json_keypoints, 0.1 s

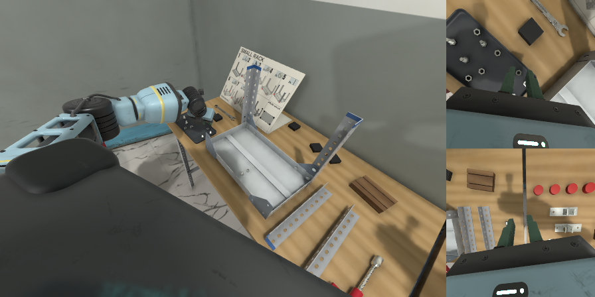R 407 -420 237, 32 -10 -94, -27 -96 1, 26. L 649 404 53, 46 5 -89, 14 -99 1, 23. Base. Head 28 49. Camera 132 37 576, 58 31 -75, 47 -88 0
{"right": {"points": [368.9, -408.2, 349.8, 413.4, -397.6, 236.5, 401.3, -441.7, 236.9]}, "left": {"points": [594.0, 397.7, 159.5, 652.0, 382.7, 53.3, 646.0, 425.4, 52.8]}, "base": [0.0, 0.0, 0.000], "head": [0.494, 0.850]}

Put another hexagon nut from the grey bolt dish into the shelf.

{"right": {"points": [369.0, -408.2, 349.6, 413.6, -397.7, 236.4, 401.5, -441.7, 236.8]}, "left": {"points": [593.4, 397.9, 156.2, 652.5, 382.9, 50.6, 646.4, 425.6, 50.0]}, "base": [0.1, 0.2, 0.000]}
